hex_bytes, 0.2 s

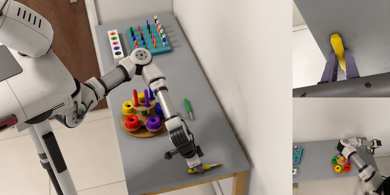R 91 1318 1013, 33 94 7, -23 1 97, 16. Base. Camera 1334, -6 67 74, 100 10 0

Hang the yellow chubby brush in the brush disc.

7C281974A7F881E7F5EC7800800800
